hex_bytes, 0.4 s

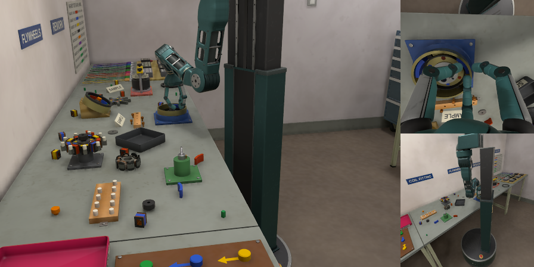R -107 465 1643, 9 99 -11, -36 -7 -93, 22, tips 0 -20 151, 17 10 151, -17 10 151. Base. Camera 1321, -1 34 94, 100 2 0

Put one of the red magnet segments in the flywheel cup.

54D97976C8367BE636D8580076584D8C387987073687E873800800800
